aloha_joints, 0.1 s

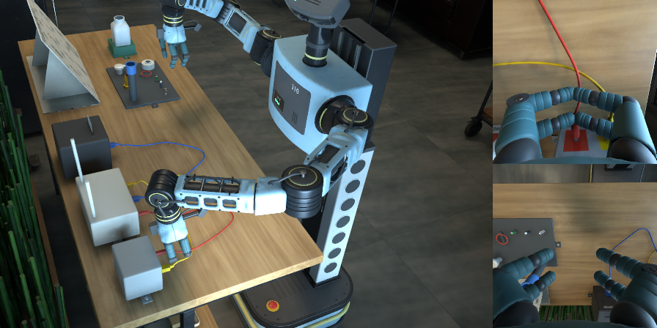R joints 105 89 -76 122 107 -114 -54, 334 -370 1041, 0 0 -100, 0 100 0, 54, tips 19 -35 118, 19 35 118, -19 35 118, -19 -36 118. L joints 89 38 -94 70 95 -92 -62, 546 245 869, -13 0 -99, 7 100 -1, 0, tips 19 3 108, 19 -5 110, -19 -7 107, -19 6 107. Torso joints 626. Base. Camera 816 1055 1863, -37 -68 -64, -90 43 7
[1.556, 0.664, -1.633, 1.226, 1.651, -1.611, -1.081, 0.00, 0.019, 0.003, 0.108, 0.019, -0.005, 0.110, -0.019, -0.007, 0.107, -0.019, 0.006, 0.107, 1.838, 1.560, -1.326, 2.133, 1.863, -1.996, -0.935, 0.48, 0.019, -0.035, 0.118, 0.019, 0.035, 0.118, -0.019, 0.035, 0.118, -0.019, -0.036, 0.118, 0.626, 0.000, 0.000, 0.000]

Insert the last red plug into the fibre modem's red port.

[1.553, 0.632, -1.632, 1.166, 1.650, -1.612, -1.107, 0.00, 0.019, -0.013, 0.093, 0.019, 0.018, 0.083, -0.019, 0.011, 0.087, -0.019, -0.013, 0.086, 1.836, 1.555, -1.329, 2.126, 1.859, -1.994, -0.937, 0.48, 0.019, -0.035, 0.118, 0.019, 0.035, 0.118, -0.019, 0.035, 0.118, -0.019, -0.035, 0.118, 0.626, 0.000, 0.000, 0.000]
